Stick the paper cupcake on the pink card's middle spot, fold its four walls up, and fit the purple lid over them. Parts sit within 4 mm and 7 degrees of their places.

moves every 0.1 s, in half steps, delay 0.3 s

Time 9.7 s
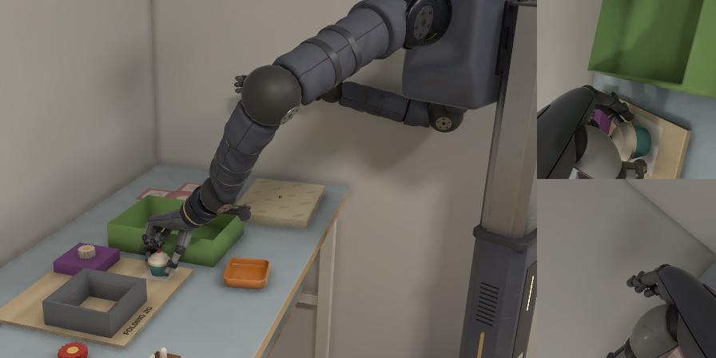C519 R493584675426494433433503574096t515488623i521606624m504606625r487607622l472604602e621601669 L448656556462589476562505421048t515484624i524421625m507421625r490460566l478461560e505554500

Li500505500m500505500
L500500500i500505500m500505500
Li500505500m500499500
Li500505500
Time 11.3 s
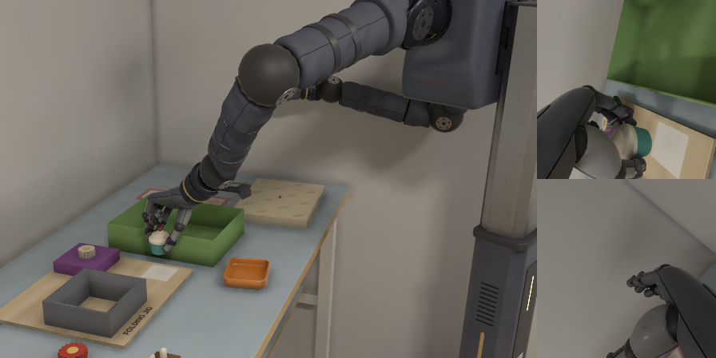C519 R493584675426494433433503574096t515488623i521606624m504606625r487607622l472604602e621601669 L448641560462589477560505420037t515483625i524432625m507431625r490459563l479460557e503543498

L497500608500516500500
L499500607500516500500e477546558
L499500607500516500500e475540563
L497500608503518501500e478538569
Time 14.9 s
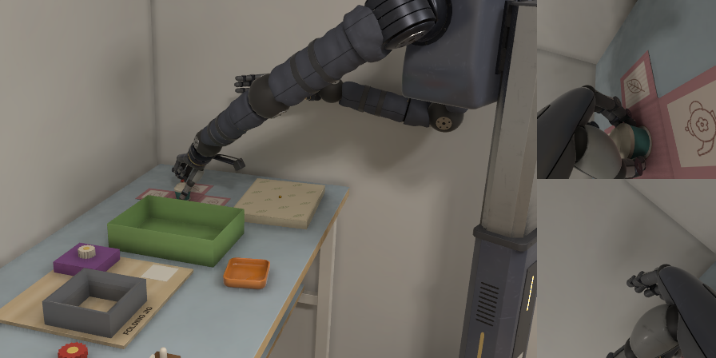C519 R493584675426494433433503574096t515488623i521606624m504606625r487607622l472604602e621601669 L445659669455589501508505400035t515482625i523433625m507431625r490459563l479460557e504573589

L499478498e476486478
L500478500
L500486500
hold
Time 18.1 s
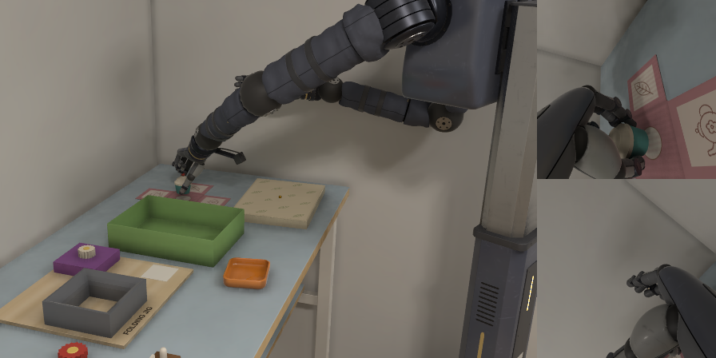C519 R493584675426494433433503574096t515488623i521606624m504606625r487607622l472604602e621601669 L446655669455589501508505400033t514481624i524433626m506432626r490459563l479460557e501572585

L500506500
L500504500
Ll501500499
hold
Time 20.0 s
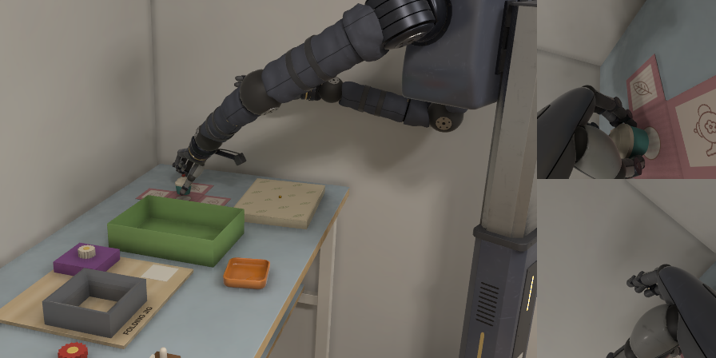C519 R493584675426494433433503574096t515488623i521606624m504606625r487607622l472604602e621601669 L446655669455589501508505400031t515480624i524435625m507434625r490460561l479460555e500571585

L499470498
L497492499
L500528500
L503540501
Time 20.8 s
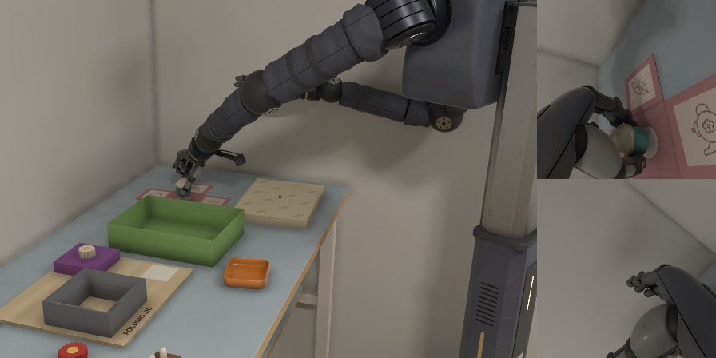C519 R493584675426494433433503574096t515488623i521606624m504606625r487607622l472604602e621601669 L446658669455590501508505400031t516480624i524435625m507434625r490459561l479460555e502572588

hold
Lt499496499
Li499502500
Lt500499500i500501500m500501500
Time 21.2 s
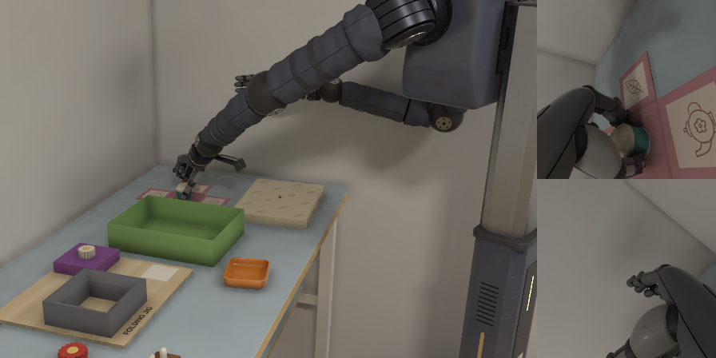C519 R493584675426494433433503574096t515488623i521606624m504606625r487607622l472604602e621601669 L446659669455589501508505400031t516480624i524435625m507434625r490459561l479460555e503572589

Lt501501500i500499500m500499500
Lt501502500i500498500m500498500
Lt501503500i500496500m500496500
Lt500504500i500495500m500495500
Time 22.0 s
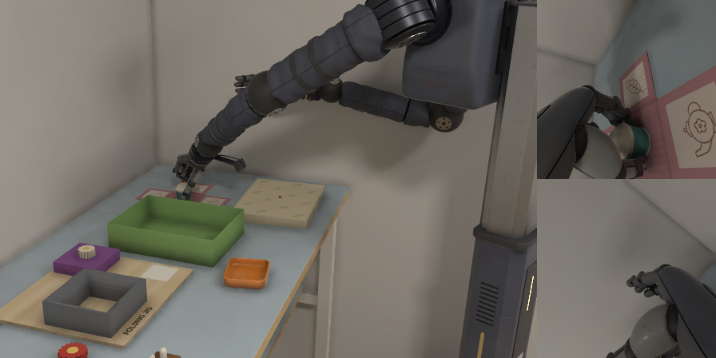C519 R493584675426494433433503574096t515488623i521606624m504606625r487607622l472604602e621601669 L446659669455589501508505400040t516484624i524430626m507429625r490459561l479460555e503572589

Lm499499500l500500502
Lr500500502
Lr500500502
L502496499499494498500r499501502
L502490499499488498500r499501502e488494488
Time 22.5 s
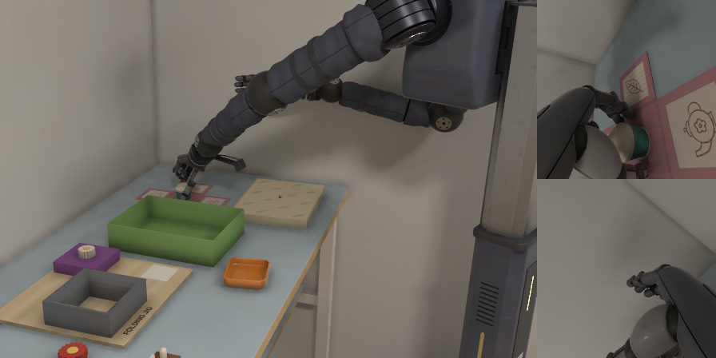C519 R493584675426494433433503574096t515488623i521606624m504606625r487607622l472604602e621601669 L446659669455589501508505400057t515489624i524418626m506417625r490459564l479461559e503572589

L500484500500484500500e488496484
L500482500501484502500e494502483
L499482498500484500500r501500500e497508486
L499478498502472495500e499506489
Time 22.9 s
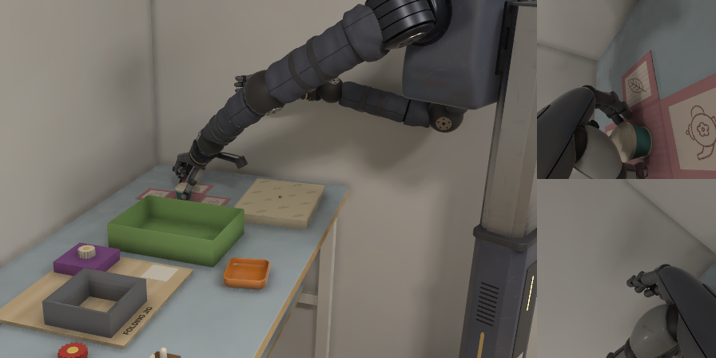C519 R493584675426494433433503574096t515488623i521606624m504606625r487607622l472604602e621601669 L446658668456590497516505401057t515489624i524418626m506417625r489460566l478461559e501571587

L496468500506458490500
L494468501512456483500
L495476498516460474500
L495482498521464470500
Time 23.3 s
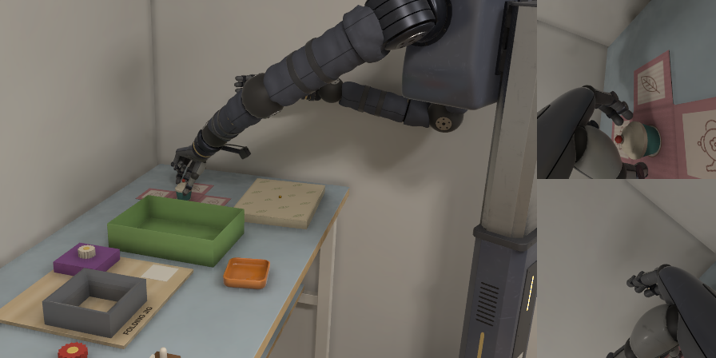C519 R493584675426494433433503574096t515488623i521606624m504606625r487607622l472604602e621601669 L446652668461591490537506407057t515489624i524418626m506417625r490460566l478461559e501572585

L495484498523464469500
L496486495519468471500
L496488497518472473500
L497492499512482483500
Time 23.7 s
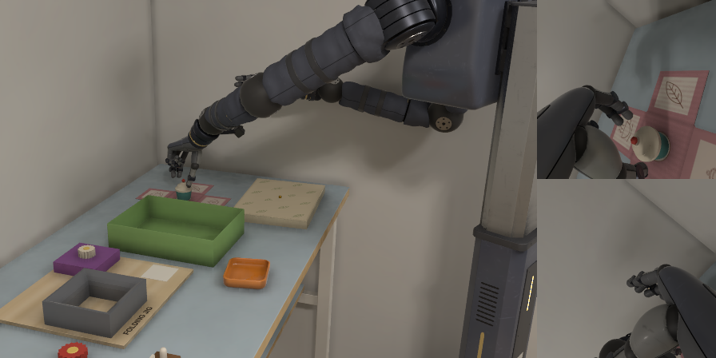C519 R493584675426494433433503574096t515488623i521606624m504606625r487607622l472604602e621601669 L445648668484599496564507423057t515489624i524418626m506417625r490460566l478461559e500572583

hold
hold
Lt500497500i500502500m500503500
Lt500489500i500511500m500511500
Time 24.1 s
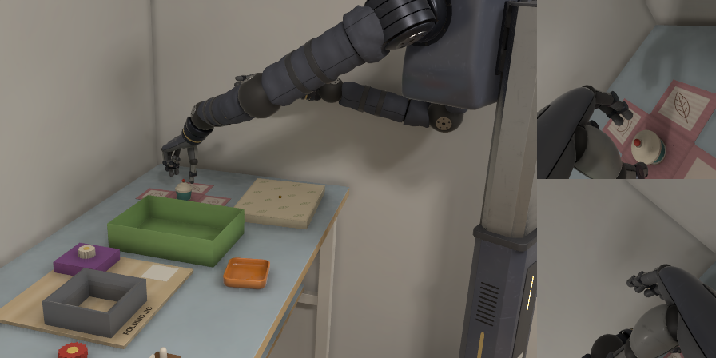C519 R493584675426494433433503574096t515488623i521606624m504606625r487607622l472604602e621601669 L445646668497600503574505433057t515489624i524418626m506417625r490460566l478461559e499572582

Lt500488500i500512500m500512500
Lt500489500i500512500m500512500
Lt500490500i500513500m500513500
Lt500490500i500506500m500505500
Lt500495500i500506500m500506500
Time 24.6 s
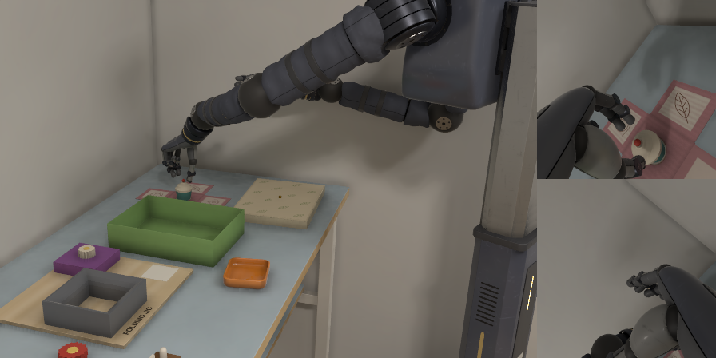C519 R493584675426494433433503574096t515488623i521606624m504606625r487607622l472604602e621601669 L445646668497600503574505433034t515478625i524429626m506429626r490460566l478461559e499572582

Lt500496500
Lt500499499i500503499m500503499
Lt500498500i500501500m500502500
Lt500498500
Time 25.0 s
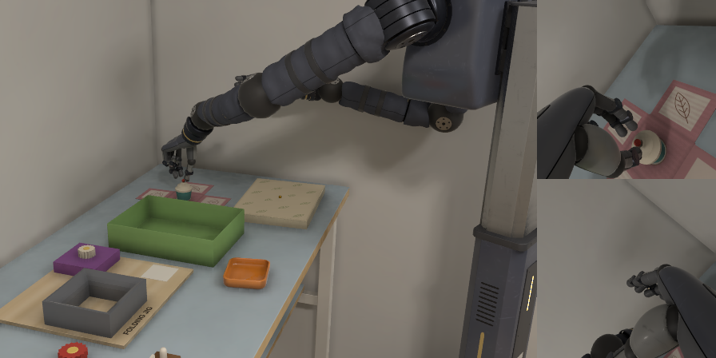C519 R493584675426494433433503574096t515488623i521606624m504606625r487607622l472604602e621601669 L445646668497600503574505433018t515470625i524437626m506437626r490460566l478461559e499572582

L502510499
L502520499
L502520499
L501514502
L501508502
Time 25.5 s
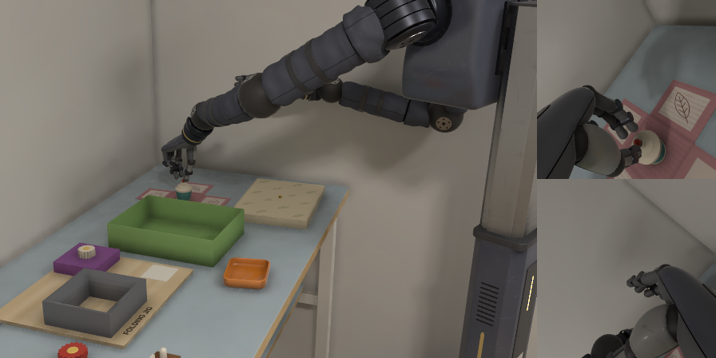C519 R493584675426494433433503574096t515488623i521606624m504606625r487607622l472604602e621601669 L445648668497600503574505433014t515468625i524438626m506439626r490460566l478461559e500572583

hold
hold
hold
hold
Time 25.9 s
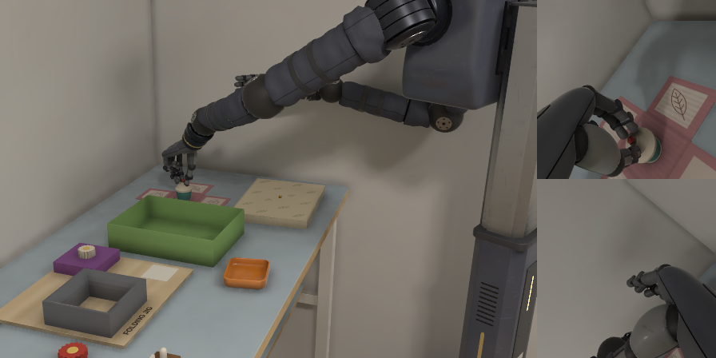C519 R493584675426494433433503574096t515488623i521606624m504606625r487607622l472604602e621601669 L445650668496600503574505433014t515468625i524438626m506439626r490460566l478461559e501573585

L500496500m501500499
L499486498
L499480498
L500478500
Lm499500501
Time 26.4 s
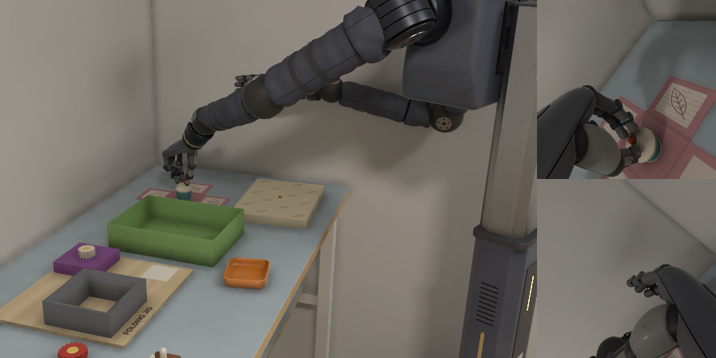C519 R493584675426494433433503574096t515488623i521606624m504606625r487607622l472604602e621601669 L445649668497600503574505433014t515468625i524438626m507439625r490460566l478461559e500573584

L500494500
hold
L500500500
Lt500503500i500497500m500496500
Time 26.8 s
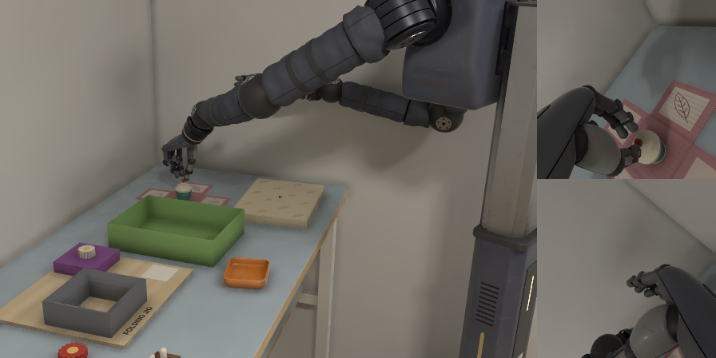C519 R493584675426494433433503574096t515488623i521606624m504606625r487607622l472604602e621601669 L445646668496600503574505433014t515468625i524438626m506439626r490460566l478461559e499572582

L504500498498506505500t500512500i500489500m500488500
L507500501495514509500t500520500i500481500m500480500
L507500501494518512500t500519500i500482500m500482500
L508500503494520512500
L509502500494522512500
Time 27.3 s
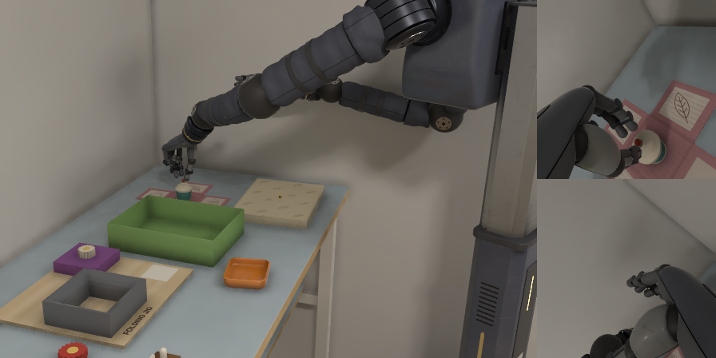C519 R493584675426494433433503574096t515488623i521606624m504606625r487607622l472604602e621601669 L446646668494600502572506431027t515474625i524432626m506432626r490460566l478461559e499572581

L509500500494520512500
L509500500494520512500e492492493
L509500500494520512500
L509500500494520512500
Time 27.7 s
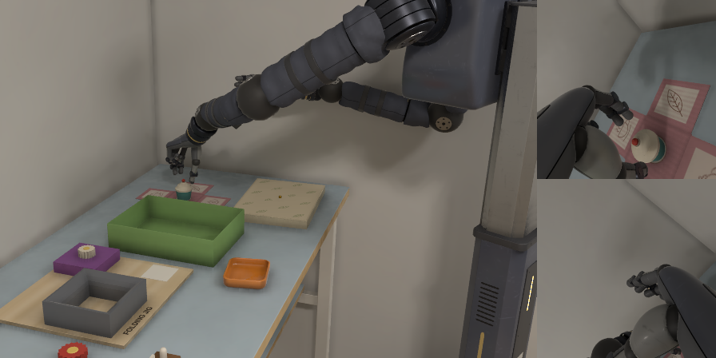C519 R493584675426494433433503574096t515488623i521606624m504606625r487607622l472604602e621601669 L447646668485599500559509420057t515489625i524417626m506417626r490460566l478461559e498572579

L509502500494520512500
L508500498493520512500
L508500498493520512500
L509500500494520512500
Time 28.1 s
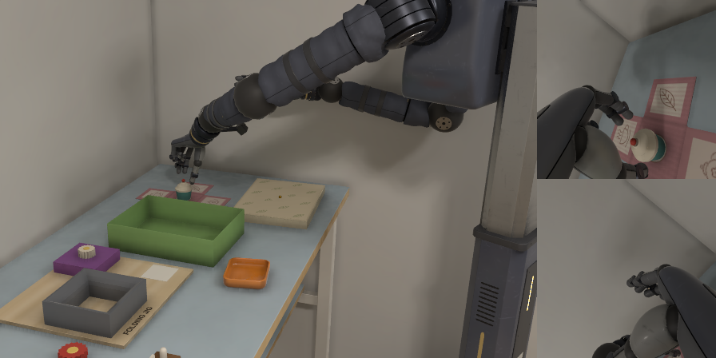C519 R493584675426494433433503574096t515488623i521606624m504606625r487607622l472604602e621601669 L449646668476597498546510412058t515490625i524417626m506417626r490460566l478461559e497571577

L510500502494520512500
L507500501494520512500
L506502499494522512500
L506504499494520512500
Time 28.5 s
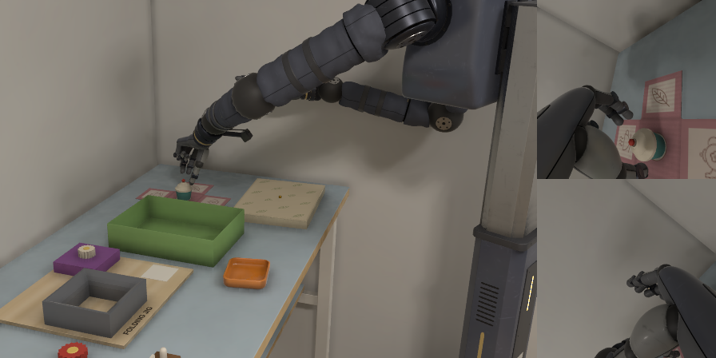C519 R493584675426494433433503574096t515488623i521606624m504606625r487607622l472604602e621601669 L450646668467594498531509405058t515490625i524417626m506417626r490460566l478461559e496571576

L504506500494518512500
L496522500495514509500
L487538500497510504500
L482542500498506501500
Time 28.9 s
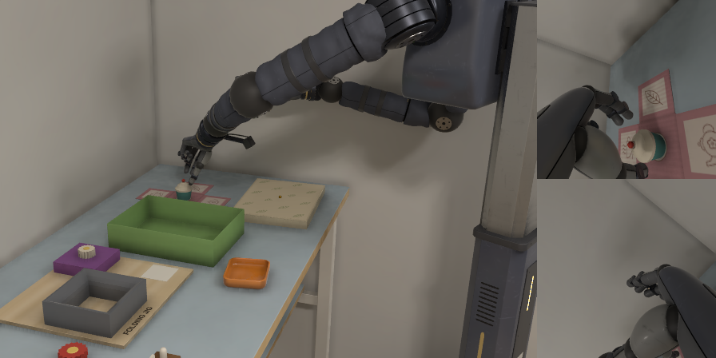C519 R493584675426494433433503574096t515488623i521606624m504606625r487607622l472604602e621601669 L451647668458591500515507401058t515490625i524417626m506417626r490460566l478461559e495570575

L480540501
L485536501
L487526500
L489512501
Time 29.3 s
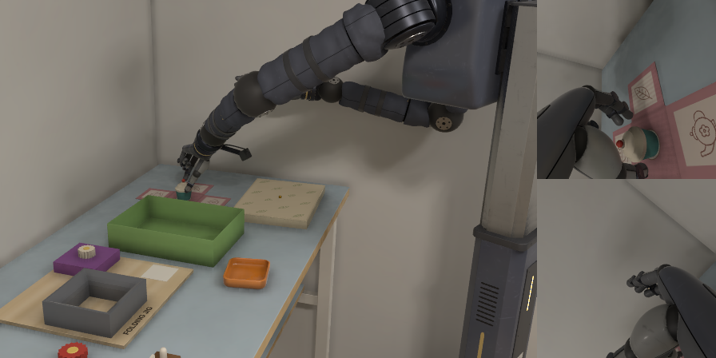C519 R493584675426494433433503574096t515488623i521606624m504606625r487607622l472604602e621601669 L448654668455589501508505400058t515490625i524417626m506417626r490460566l478461559e499571583

L496502502501498502500
L500500500
L500502500500500500500
L500500500
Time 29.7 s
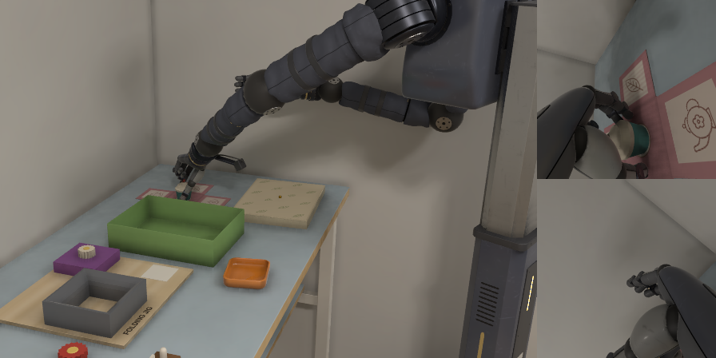C519 R493584675426494433433503574096t515488623i521606624m504606625r487607622l472604602e621601669 L445659668455589501508505400058t515490625i524417626m506417626r490460566l478461559e502571588

hold
hold
Lt500495500i500504500m500505500
Lt500494500
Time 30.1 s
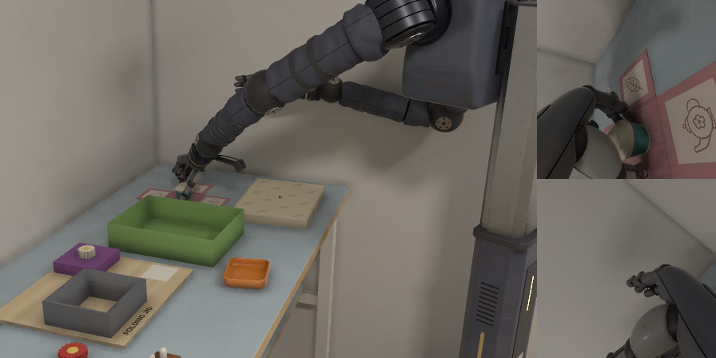C519 R493584675426494433433503574096t515488623i521606624m504606625r487607622l472604602e621601669 L446659668455589501508505400058t515490625i524417626m506417626r490460566l478461559e502571588

Lt500494500i500504500m500506500
Lt500496500i500506500m500506500
Lt500496500i500506500m500506500
Lt500496500i500506500m500506500
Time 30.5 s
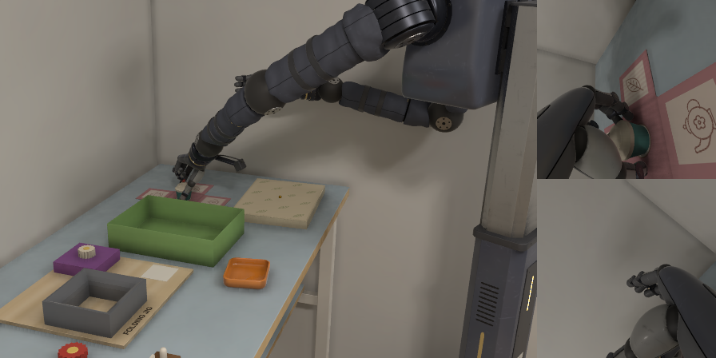C519 R493584675426494433433503574096t515488623i521606624m504606625r487607622l472604602e621601669 L446659668455589501508505400050t515486625i524421626m506421626r490460566l478461559e502571588

Lt500496500i500507500m500506500
Lt500495500i500507500m500506500
Lt500500499i500507500m500501500
Lt500498499i499502499m500502499r500500499
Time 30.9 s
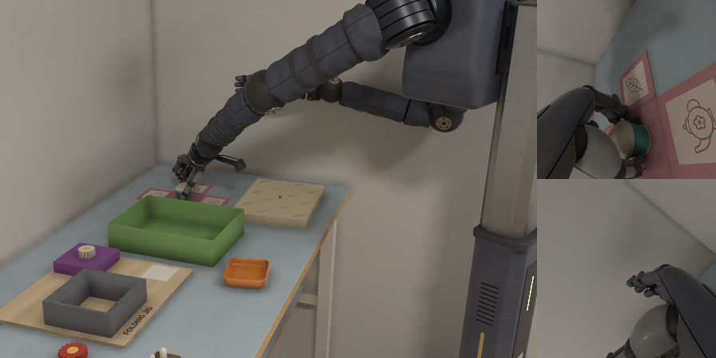C519 R493584675426494433433503574096t515488623i521606624m504606625r487607622l472604602e621601669 L446659668455589501508505400039t515481625i524427626m506428626r490460566l478461559e502571588

hold
L502492499r500500498l500500499
L500482500i500501500
L499478498
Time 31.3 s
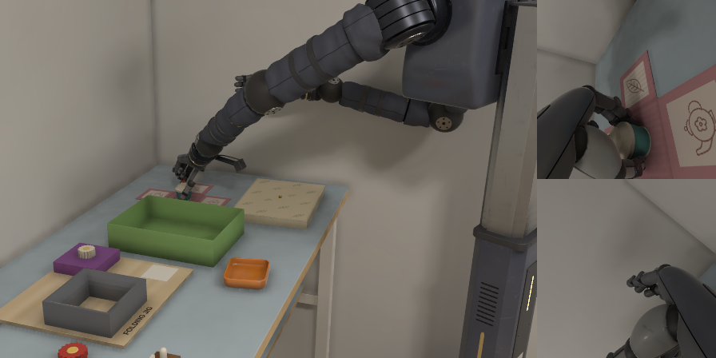C519 R493584675426494433433503574096t515488623i521606624m504606625r487607622l472604602e621601669 L446659668455589501508505400036t515482624i524431626m506431625r490460566l478461559e502571588

L500480500
L499488498
hold
hold
